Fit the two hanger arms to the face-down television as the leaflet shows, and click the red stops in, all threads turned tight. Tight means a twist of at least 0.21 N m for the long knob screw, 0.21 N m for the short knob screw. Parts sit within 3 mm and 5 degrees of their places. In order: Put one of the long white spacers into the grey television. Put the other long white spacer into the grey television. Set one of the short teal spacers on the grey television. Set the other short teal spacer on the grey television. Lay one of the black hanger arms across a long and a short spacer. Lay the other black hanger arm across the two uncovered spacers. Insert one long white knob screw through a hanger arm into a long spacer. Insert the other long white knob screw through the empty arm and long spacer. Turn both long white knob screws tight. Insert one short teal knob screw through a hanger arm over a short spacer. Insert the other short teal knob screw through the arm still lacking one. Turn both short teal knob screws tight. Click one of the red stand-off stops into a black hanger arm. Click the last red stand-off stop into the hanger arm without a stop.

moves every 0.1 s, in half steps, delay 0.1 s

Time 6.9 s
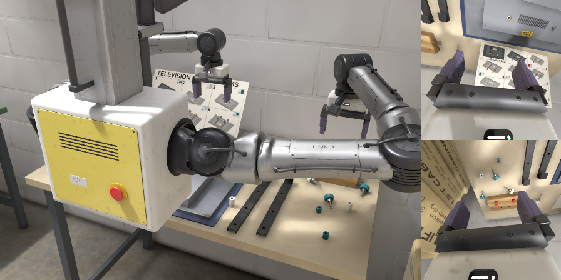C527 R588619488500600500409500542094e591592408 L500615548500600500409500542094e422579570

hold
R500498500 L500498500
R500490500e500490500 L500490500e500490500
R500480500e500480500 L500480500e500480500
R500470500e500470500 L500470500e500470500
R500464500e500464500 L500464500e500464500
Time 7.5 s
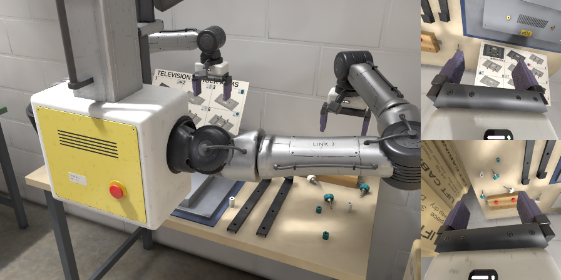C527 R588616488500600500409500542094e591588408 L500612548500600500409500542094e422575570

R500456500e500458502 L500456500e500458500
R500448500e500454502 L500448500e500454498
R500456500e500458502 L500454500e500458498
R500462500e500464500 L500462500e500464500
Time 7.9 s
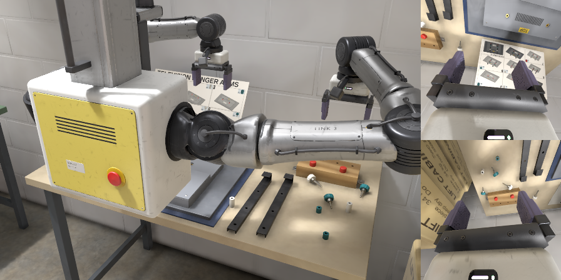C527 R588605488500600500409500542094e591579409 L500601548500600500409500542094e422566570

R500466500e500464500 L500466500e500464500
R500466500e500464500 L500466500e500464500
R500466500e500466500 L500466500e500466500
R500464500e500464500 L500464500e500464500
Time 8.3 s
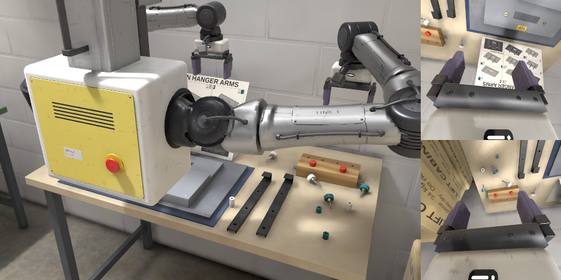C527 R588598488500600500409500542094e591571409 L500594548500600500409500542094e422558570

R500464500e500464500 L500464500e500464500
R500464500e500464500 L500464500e500464500
R500464500e500464500 L500464500e500464500
R500464500e500464500 L500464500e500464500
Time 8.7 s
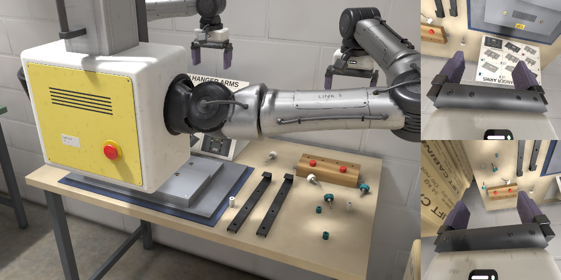C527 R588589488500600500409500542094e591563409 L500585548500600500409500542094e422550570

R500464500e500464500 L500464500e500464500
R500464500e500464500 L500464500e500464500
R500464500e500464500 L500464500e500464500
R500464500e500464500 L500466500e500464500
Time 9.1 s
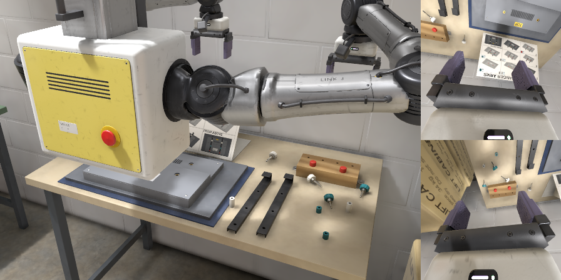C527 R588581488500600500409500542094e591555409 L500577548500600500409500542094e422542570

R500466500e500464500 L500466500e500464500
R500464500e500464500 L500464500e500464500
R500466500e500466500 L500466500e500466500
R500464500e500466500 L500466500e500466500
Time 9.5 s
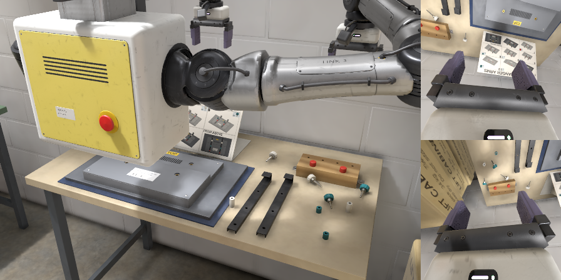C527 R588573488500600500409500542094e591547409 L500570548500600500409500542094e422534570

R500466500e500466500 L500466500e500466500
R500468500e500466500 L500466500e500466502
R500462500e500462500 L500462500e500462500
R500462500e500462500 L500462500e500462500
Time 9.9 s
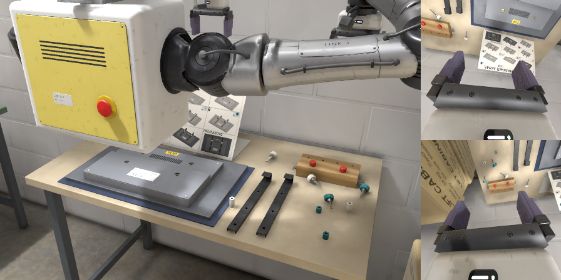C527 R588567488500600500409500542094e591542409 L500563548500600500409500542094e422528570

R502466500e500464500 L500468500e500466500
R500474500e500468498 L500474500e500470502
R500484500e500476498 L500484500e500478502
R500494500 L500494500
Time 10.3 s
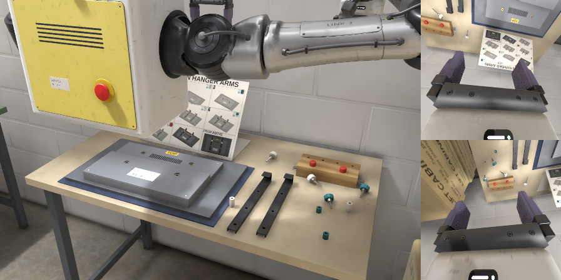C527 R588559488500600500409500542094e591532408 L500555548500600500409500542094e422519570

hold
hold
hold
hold
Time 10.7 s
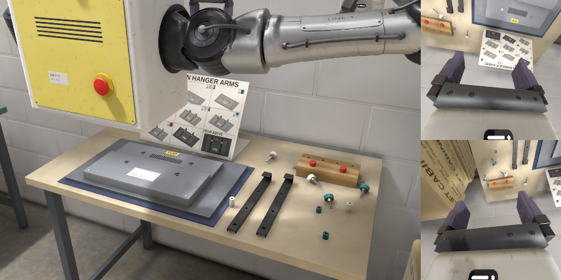C527 R588559488500600500409500542094e591532408 L500555548500600500409500542094e422519570

B500501501
B500508511
B500520528
B500531545
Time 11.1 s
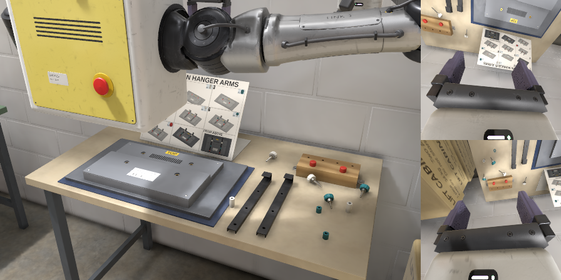C527 R584558494500600500408500538094e589532416 L493555551500600500408500538094e414519571

B501538553
B503537552
B504529541
B502516524
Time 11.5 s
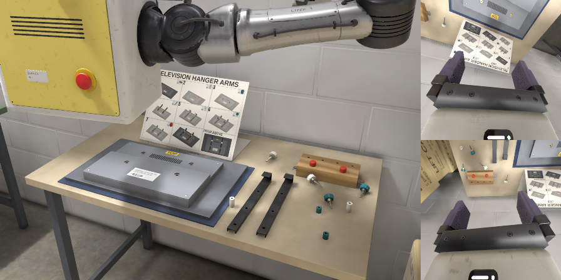C527 R562559520500600500403500525094e581532439 L465555564500600500403500525094e388519572

hold
hold
hold
hold
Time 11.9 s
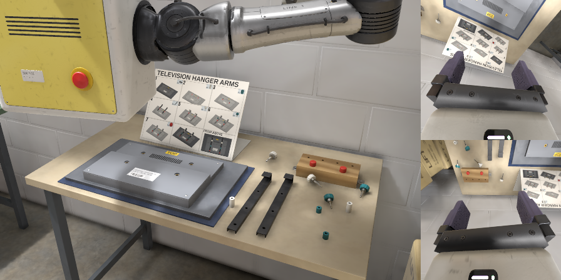C527 R559559524500600500403500523094e578532447 L461555565500600500403500523094e380519572

hold
hold
R508518495498498500460 L486516501
R515542487496496500460 L468534502
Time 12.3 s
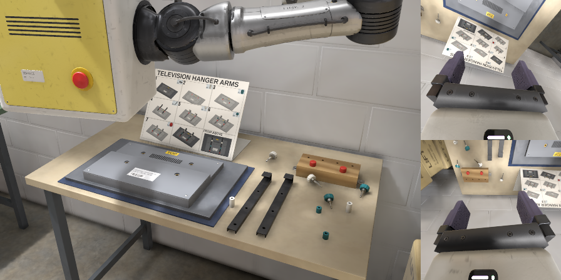C527 R560560523500600499402500522094e578533446 L460556565500600500403500523094e379520572

R524566478496494502460 L450554504
R532582472494492502500 L437568505
R534592471492492501460 L431576505
R534594471492492501460 L429576505
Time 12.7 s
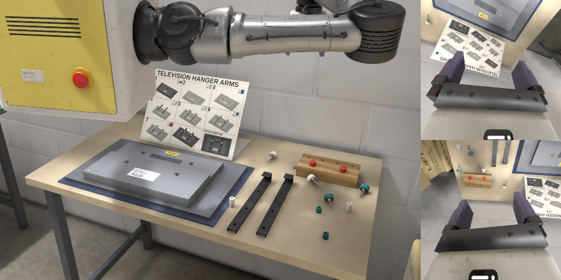C527 R565575519499600495402500518077e578541442 L449568566500600500403500523094e369526574

R536594471494492500464 L429576507
R539594469494492500500e496518472 L429578507e427540490
R539592469492492499500 L429576505
R541600467492490499500 L429576507
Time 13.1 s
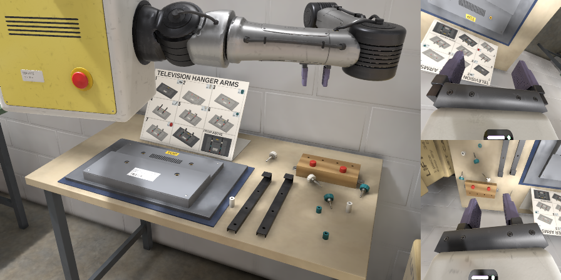C527 R574598511499599489401500511036e577548435 L431587568500600500403500523094e349538573

R539598467492492501500 L429576507
R537594469492492501500 L429578505
R538592471494490500500 L429576505
R536592471494490500500 L429576505
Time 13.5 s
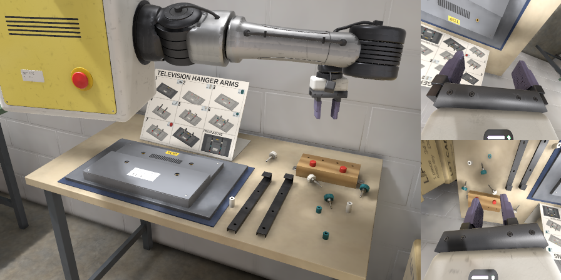C527 R582619504499599484400500504036e577549434 L415605569500600500403500523094e334548568

R536592471492492499500 L429576507e438532467
R536590471492492499500 L429576507e442528465
R538592471494492500500 L429576507e447528464
R536592471494492498500e504506546 L429576505e451524462
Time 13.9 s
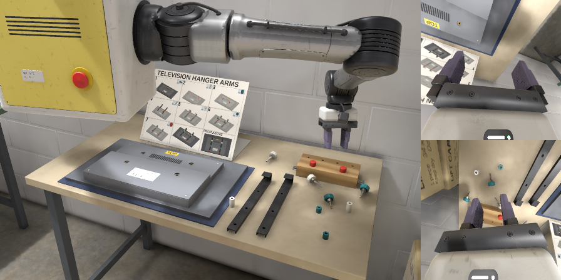C527 R591640497500598478400499497036e578548442 L400622571500600500403500523094e321555560

R536592471494492498500e502522546 L429576507
R536594471494492500500 L429576507
R536590473494492500500e496536550 L431574505
R532584474494492500500 L435570505
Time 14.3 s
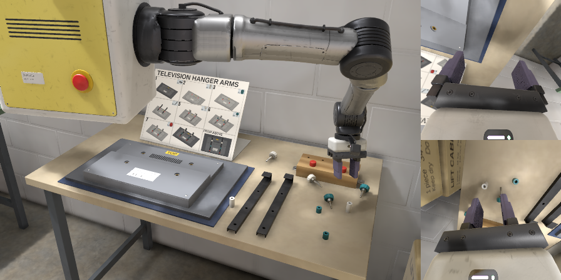C527 R598658492502596474400500492036e579552450 L386637572500600500403500523094e314559554

R524578476494494500500 L450554504
R513554485496496498500 L462538501
R508522495 L482518503
hold
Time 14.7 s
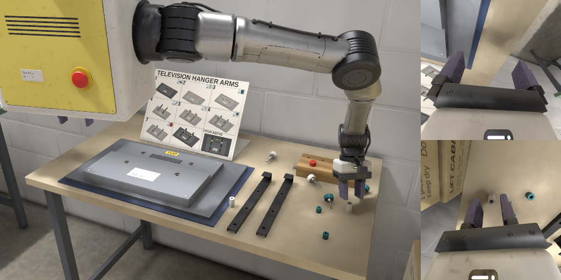C527 R602671488504595471401500488036e578560459 L376647573500600500403500523094e308562549

L502500500
hold
hold
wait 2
L502500500
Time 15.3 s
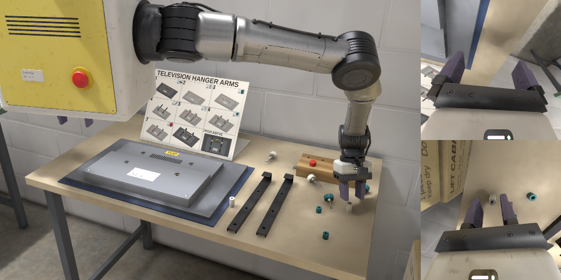C527 R602671488504596471401500488036e578560460 L376648573500600500403500523094e308562549

hold
hold
hold
R500518500
R500536500
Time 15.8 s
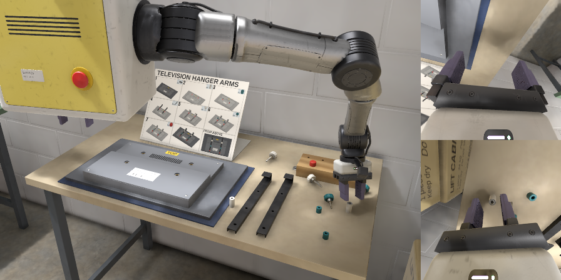C527 R602672488504596471401500488036e577561461 L376648573500600500403500523094e308563549

R498540502
R498532502
R500516500
hold
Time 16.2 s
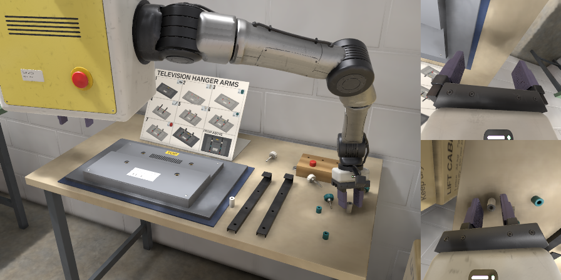C527 R602679488504595471401500488036e576566465 L376648573500600500403500523094e308563549

R502500500
hold
R500500500500500500464
hold
R500500500
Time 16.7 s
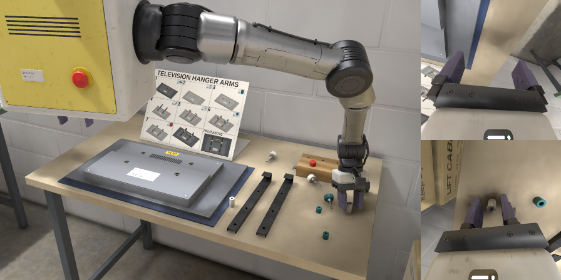C527 R602679488504596471401500488036e576566465 L376648573500600500403500523094e308563549

hold
hold
hold
hold
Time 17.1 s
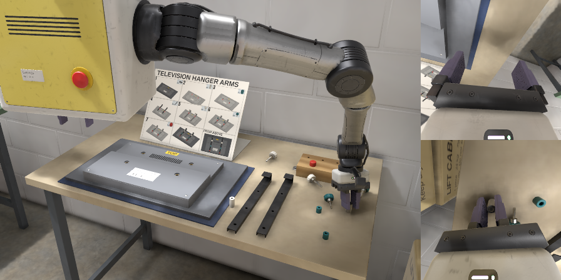C527 R602679488504596471401500488015e576566465 L376648573500600500403500523094e308563549

hold
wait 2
R498478500
R492452503
R473434514
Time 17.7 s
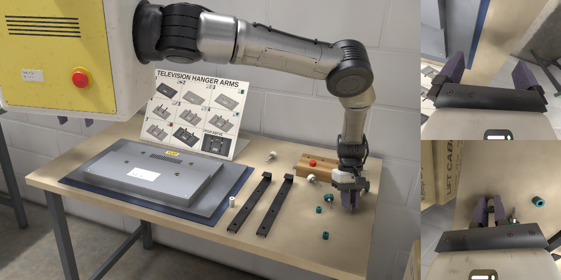C527 R602676488504595471401501488015e577563462 L376648573500600500403500523094e308563549

R448432526
R423450536
R406476543
R398492546
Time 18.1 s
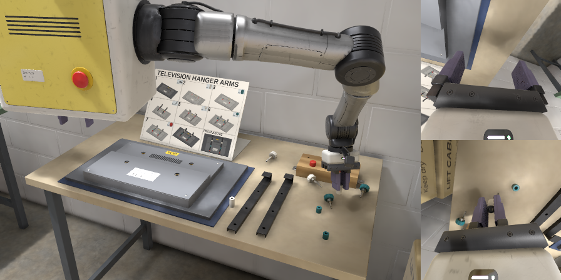C527 R589664494504596471401501488015e578557457 L376648573500600500403500523094e308563549

R398498548500500502500
R400500548
R398502548
R398500548
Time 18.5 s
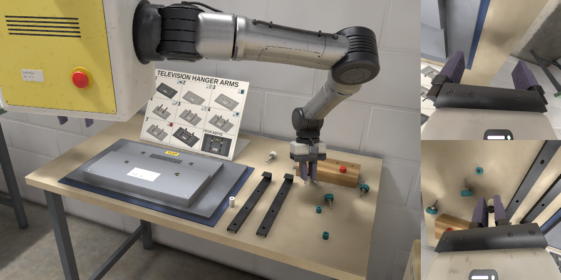C527 R567663505504595471401500488015e577560466 L376648573500600500403500523094e308563549

R400500546e485518565
R400500544
R400500548
R400502546
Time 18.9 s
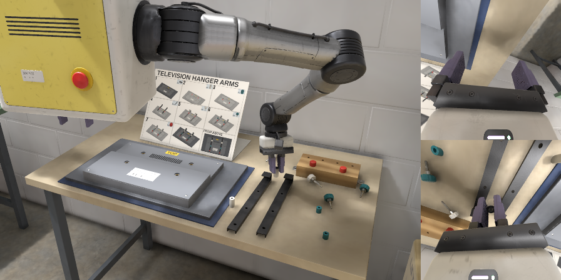C527 R544663516504595471401500488015e573564480 L376648573500600500403500523094e308563549

R400500546e468522572
R400500546e462522575
R400500548e456524577
R400500548e450526574
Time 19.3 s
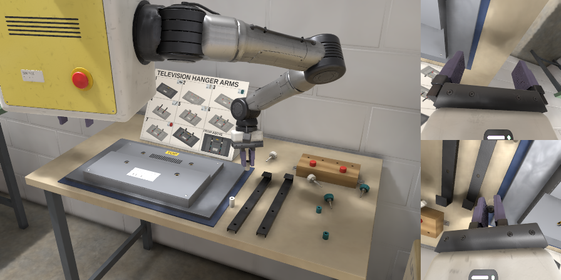C527 R523664526504595470401500488015e565570497 L376648573500600500403500523094e308563549

R400500546e446524572
R398500546e440524570
R400500546e437524565
R402500547e433522563
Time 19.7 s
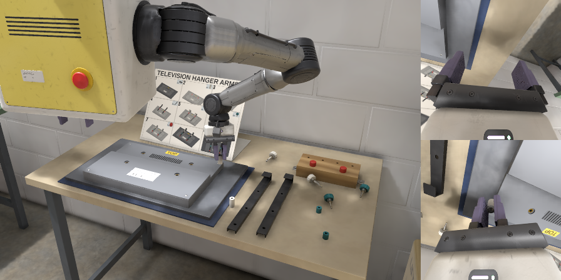C527 R500663537504595470401500488015e552575513 L376647573500600500403500523094e308563549

R406502543e431522557 L500500500
R427504535e443518542
R452506522e460512527
R477504510
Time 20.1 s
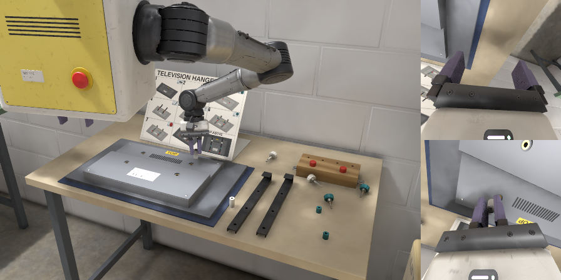C527 R484664545504595470401500488015e542579521 L376647573500600500403500523094e308563549

hold
hold
hold
R500500502
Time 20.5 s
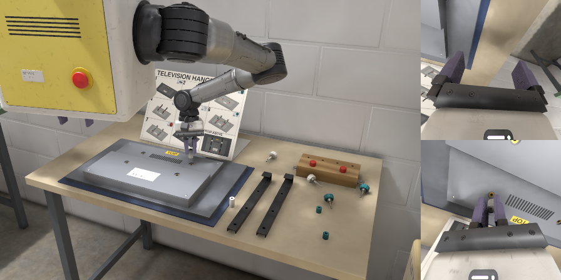C527 R481665547504595471401500488015e539579523 L376648573500600500403500523094e308563549

hold
R500506496
R501518488
R501524486502500500500
R503522490
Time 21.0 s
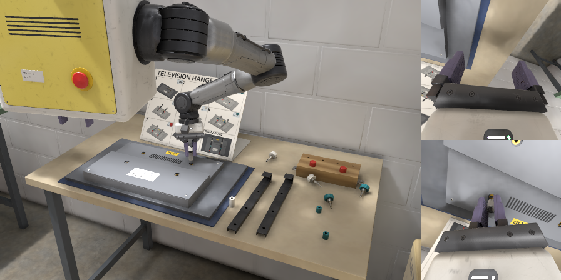C527 R481667545504596471401500488015e539580523 L376647573500600500403500523094e308563549

R502516496
R500512500
R498508500
hold
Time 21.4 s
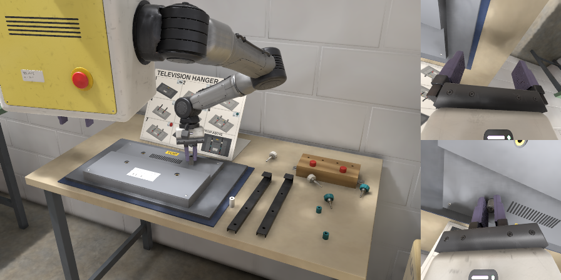C527 R481671545504596471401500488015e538583522 L376647573500600500403500523094e308563549

hold
hold
R500500500500500500515
hold
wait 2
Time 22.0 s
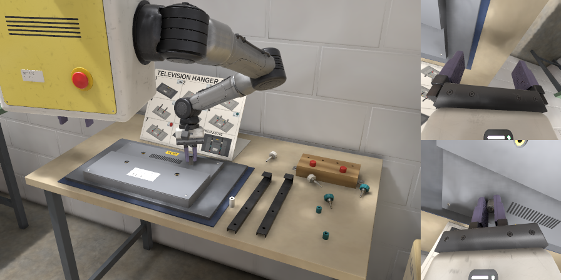C527 R481671545504596471401500488020e538583522 L376648573500600500403500523094e308563549

hold
hold
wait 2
R500480500500500500506
R504462494500498500500
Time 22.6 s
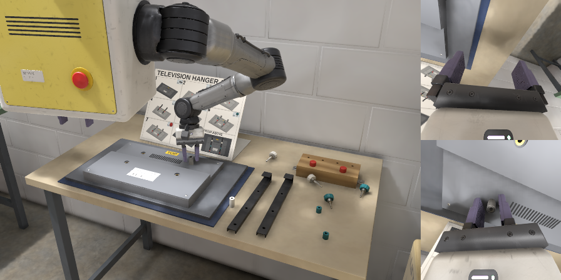C527 R481670544504596471401500488030e539582522 L376648573500600500403500523094e308563549

R524458470500488500500
R545468441500478500500
R558482422498472500500e555472462
R560494418498468500500e553476458
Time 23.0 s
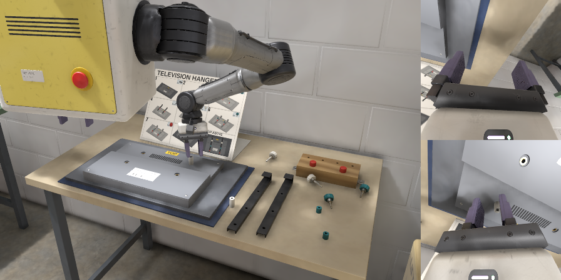C527 R487662535507596472403500477036e549576516 L376647573500600500403500523094e308563549

R560498418500466500500e552482452
R563500417500468500500e550482448
R563500417498468500500
R562500419498468500500
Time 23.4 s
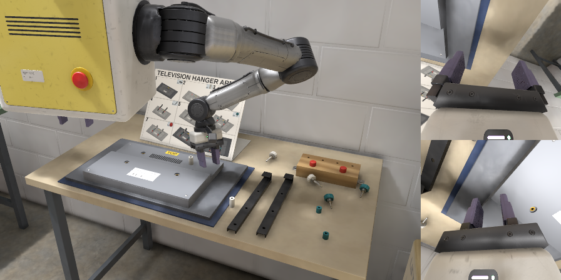C527 R499662519513596474410500456036e558573507 L376647573500600500403500523094e308563549

R563502417500468498500e548498421
R560506418500468498500e545510405
R554520426498472500500e535512412
R545534441498476500500e521516429
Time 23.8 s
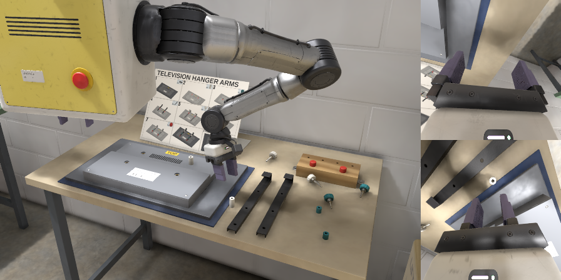C527 R514663499520596478426500433036e569573486 L376647573500600500403500523094e308563549

R525542468500486500500e505524460
R507540488e495526488
R500524500
hold
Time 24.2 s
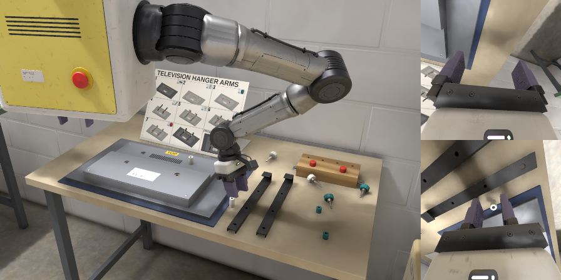C527 R519671493521596480432500427036e570577480 L376648573500600500403500523094e308563549

hold
hold
R498500500500500500487
hold
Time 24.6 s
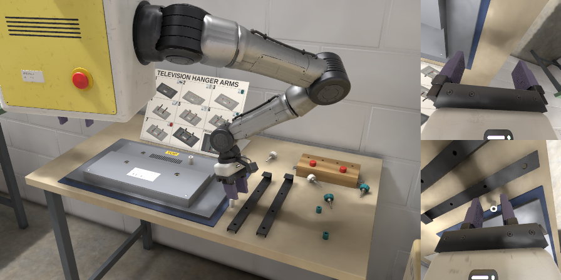C527 R519671493521596480431500427036e570577481 L376647573500600500403500523094e308563549

R500500500
hold
hold
hold
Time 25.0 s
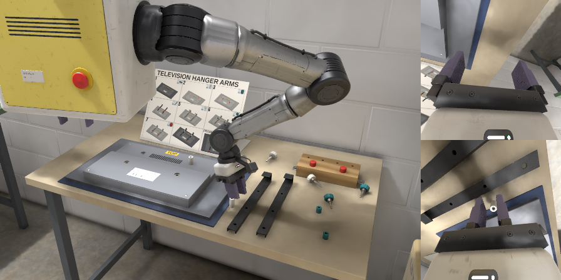C527 R519671493521596480432500427023e570577481 L376648573500600500403500523094e308563549

R498500502
R491504509
R483510515
R483524513
R492534505
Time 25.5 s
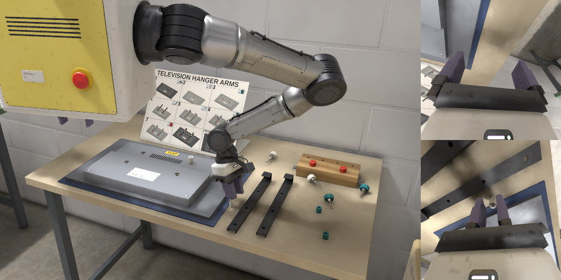C527 R516674495521596480431500427023e567580484 L376647573500600500403500523094e308563549

R498532502
R500522500
R500512500
hold
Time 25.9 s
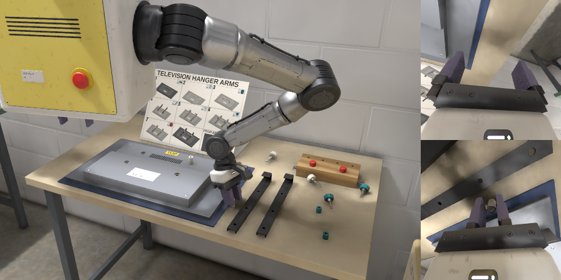C527 R515679495521596480432500427023e565583485 L376647573500600500403500523094e308563549

hold
hold
hold
R500500500500500500477
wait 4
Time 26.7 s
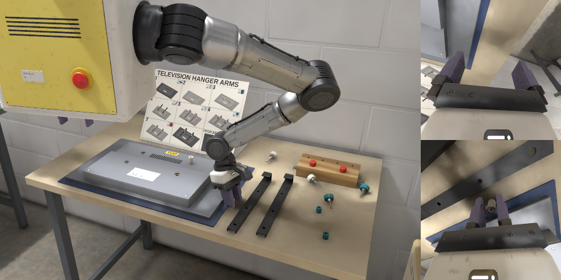C527 R516679495521596480432500427017e565583485 L376648573500600500403500523094e308563549

hold
hold
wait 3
R500478502
R498456504
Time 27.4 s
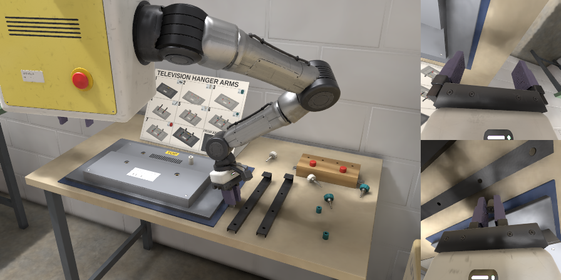C527 R515679495521596480432500427015e566582485 L376648573500600500403500523094e308563549

R487434511
R472422524e505470518
R453434542e487484545
R435456557e469504566
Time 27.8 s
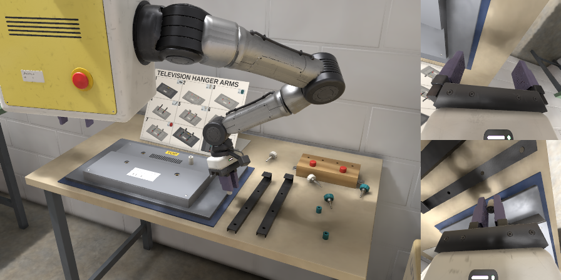C527 R511664499521596480431500427015e567577489 L376648573500600500403500523094e308563549

R425478564e452518579
R421492566
R421498568
R423500568
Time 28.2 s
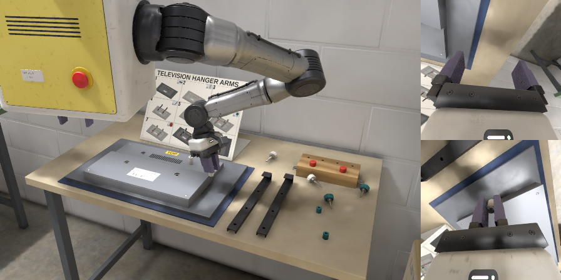C527 R495660513522595479432500427015e555582506 L376648573500600500403500523094e308563549

R423502566
R423500566
R421500568e425512560
R423500568e423506558
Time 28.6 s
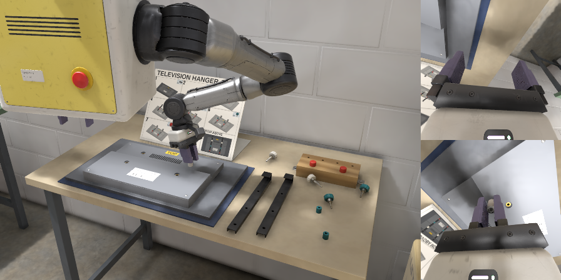C527 R478660528521595479431500427015e539586520 L376648573500600500403500523094e308563549

R423500568
R423500568
R421500566
R423500566
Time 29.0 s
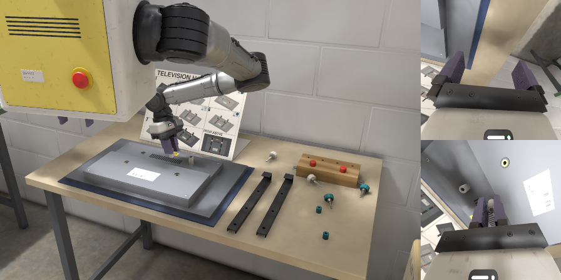C527 R463660542521595479431500427015e526587528 L376648573500600500403500523094e308563549

R423500566
R423502566
R423506564
R429512561
